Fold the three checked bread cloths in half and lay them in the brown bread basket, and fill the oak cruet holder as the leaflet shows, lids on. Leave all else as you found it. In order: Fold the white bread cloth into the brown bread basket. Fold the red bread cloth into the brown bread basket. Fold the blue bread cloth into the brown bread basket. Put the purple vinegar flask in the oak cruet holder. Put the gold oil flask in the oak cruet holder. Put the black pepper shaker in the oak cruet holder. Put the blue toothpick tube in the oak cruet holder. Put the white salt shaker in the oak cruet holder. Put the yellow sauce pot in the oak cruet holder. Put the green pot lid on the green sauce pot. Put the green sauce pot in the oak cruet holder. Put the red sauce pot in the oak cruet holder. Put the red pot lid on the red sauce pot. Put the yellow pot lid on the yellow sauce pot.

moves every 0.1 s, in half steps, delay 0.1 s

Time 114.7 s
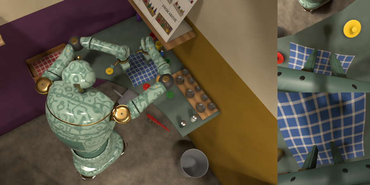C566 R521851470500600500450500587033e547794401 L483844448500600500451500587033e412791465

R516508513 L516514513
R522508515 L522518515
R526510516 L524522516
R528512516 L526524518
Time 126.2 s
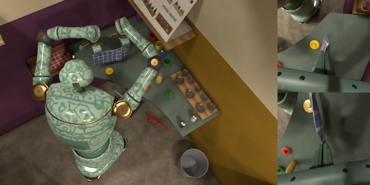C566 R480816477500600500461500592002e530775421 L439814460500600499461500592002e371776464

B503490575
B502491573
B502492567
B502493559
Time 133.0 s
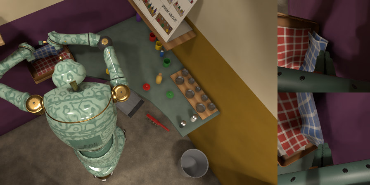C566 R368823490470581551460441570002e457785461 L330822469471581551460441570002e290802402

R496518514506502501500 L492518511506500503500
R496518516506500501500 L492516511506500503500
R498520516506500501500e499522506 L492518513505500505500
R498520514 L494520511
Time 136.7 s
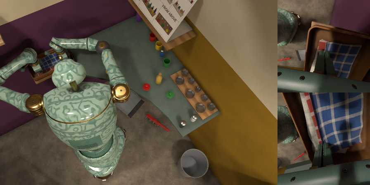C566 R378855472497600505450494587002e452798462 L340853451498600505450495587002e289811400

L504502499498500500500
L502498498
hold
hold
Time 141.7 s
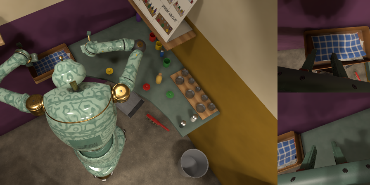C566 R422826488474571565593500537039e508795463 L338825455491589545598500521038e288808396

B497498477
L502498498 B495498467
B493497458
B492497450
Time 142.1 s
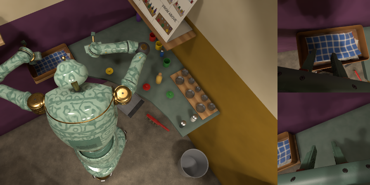C566 R432826487478571567595499531039e516795456 L345825460493589545599500515038e291808403

B491496442
B490496435
B489496429
B489496424
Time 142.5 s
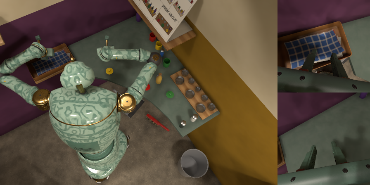C566 R456826480490571569599499515039e534795436 L366825468501589546600500498038e304808421

B488495421
B487495419
B487495418
B487495417
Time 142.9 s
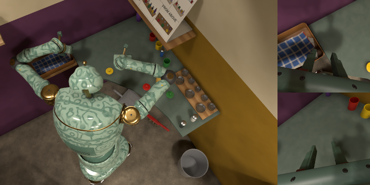C566 R487826465506571570600500492039e553795405 L397825474511589544597500475038e326808443

B488495417
B488496419
B488496424
B489496429
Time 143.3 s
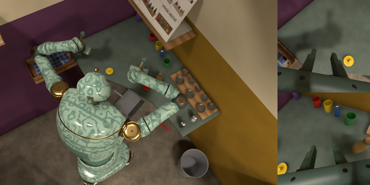C566 R516826442523571566595500468039e565795367 L431825472522589540588500452038e354808460

B490496435
B491496440
B492496449
B493497457
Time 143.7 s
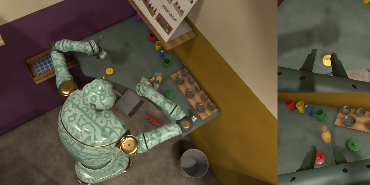C566 R534826418535571561587500450039e567795335 L456825465529589535577500436038e379808467

B495498466
B497499475
B498499485
B499499493
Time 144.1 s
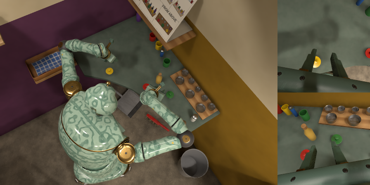C566 R542826404542571557581500441039e566795318 L470825459533589532570500428038e393808470

B502499496
B506499494
B510499490
B513498485
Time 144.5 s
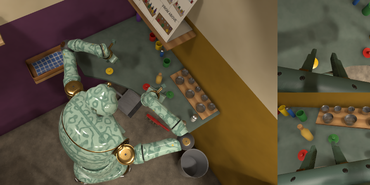C566 R544826402543571556580499439039e567795316 L473825458534589531568500427038e396808471

B516497481
B519497478
B521497476
B522496475
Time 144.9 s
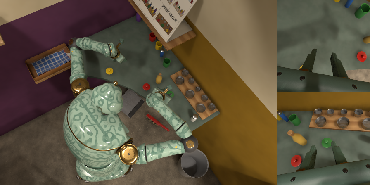C566 R554826399546571553576499435039e572795312 L485825459535589529564500423038e410808476

B523496474
B523496474
B522496474
B521496476
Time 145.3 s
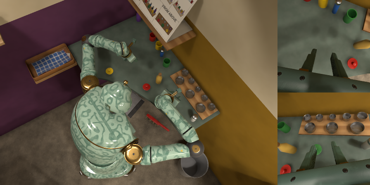C566 R567826395550571550571500430039e579795306 L504825459537589527558500419038e429808481

B519497478
B517497481
B514498484
B510498488
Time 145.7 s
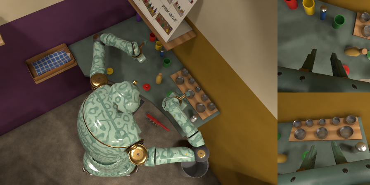C566 R579826389553571546566500425039e584795300 L520825458539589524553500415038e447808485

B506499492
hold
hold
hold
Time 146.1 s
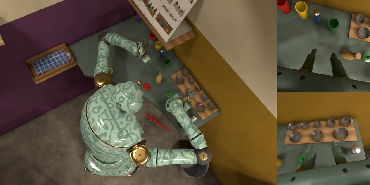C566 R583826387554571545564500424039e586795298 L526825457540589523550500414038e453808486

hold
hold
R491500505500498500500 L495500507502498498500
R480502511500498500503e498486514 L489502519505494497500
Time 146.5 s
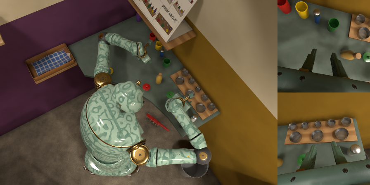C566 R583826387554571545565499424039e586795298 L525825458540589523551500414038e453808486

R471504520500496500500 L485506530505492495500
R462504525500494500505e495482534 L482506540507488491500
R451506531502492500500e494482542 L476508553510484489500
R444506538502492498500e490472549 L473510561512484490500
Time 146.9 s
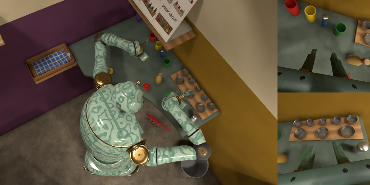C566 R576827392552571547567500426045e585792303 L522826465542586530557501418038e446809486

R439508541500492498500e489476557 L470512564512482488500
R439508539500490500505e485482558 L468510564512482488500
R439508539502490500500e481480558 L468510564512482488500
R441508540502490500500e479480556 L470508562512482488497
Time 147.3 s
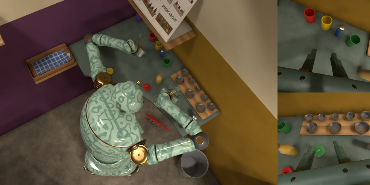C566 R563829400549570551572500431050e583788315 L516829479544579543567502426038e430808483

R441508540500490500500e475478557 L470510564514482488500
R441508540500492500504e471476558 L470510564514482488500
R446510538502492500500e471484554 L470508566512482488500
R450508537502492498500 L473506569512482488500
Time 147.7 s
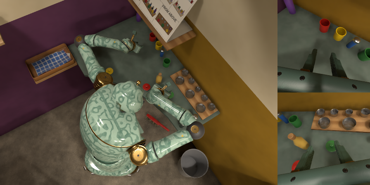C566 R551831409546570554576500435054e578783327 L511831492545570555577502436035e417803477

R458508534502492498500 L479504570511482492500
R469508532500492500500e481498533 L485500571509482493500
R480508525500494500500e486498522 L491496571509484493500
R486508522502496500500e491502517 L493494572509484495500
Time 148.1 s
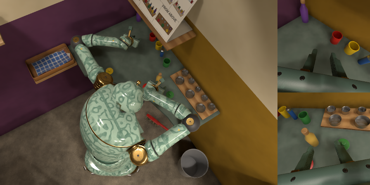C566 R543833416544570557580500439054e573782336 L507832508541563566585501447035e412801474

R493508521 L497494570509486497500
R497508520502498498500 L501494571507486497500
R499506518502496498500 L501492573507486497500
R495508517e493496509 L499490571509486497500
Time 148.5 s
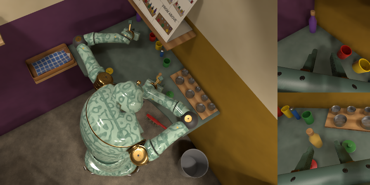C566 R542835421543568559581500441054e571782340 L507831524535559573590501456035e415803476

R495508519e490492511 L500490569509486497500
R497506520500498500500e490498513 L499492571507486495500
R497508518500496498500e492500511 L499492571507486495500
R497508518e497506510 L501492571509486497500
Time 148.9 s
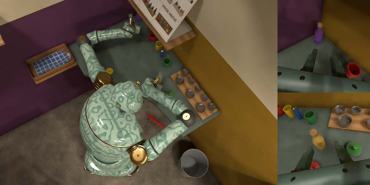C566 R541837425542568560582500442054e569782342 L507830539529554579594501465035e420806479

R497506520502498500500e494510513 L501490571509486497500
R497506520502498500500 L500490569507486497500
R496508516 L499492559507488497500
R498506512502498498500 L501494549507490497500
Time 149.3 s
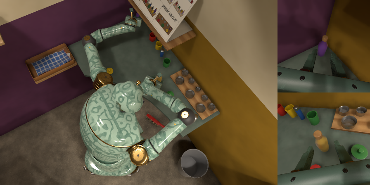C566 R540839429541568561583500444054e568783345 L507828554521550584597500475035e427809482

R499504508 L500494536504492499500
R499502506 L500494524502494498500
L500496512
hold
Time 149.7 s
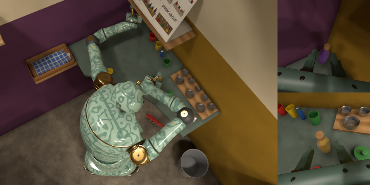C566 R540840431541567562583500444054e567785346 L507827562518547586598500480035e433812483

R498498500
hold
L498500500
R500500500 L500504502
R500504500 L502510502498500502505
R502508502 L503518505
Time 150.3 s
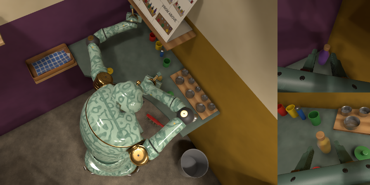C566 R540840431541567562583500444054e567785347 L507828562518547586598500480035e433812483

R503510505 L505524509496500501506
R503514507 L506530511494500501500
R503516507e497504506 L508534511492500501505
R505516507e497500504 L508538513492500501500
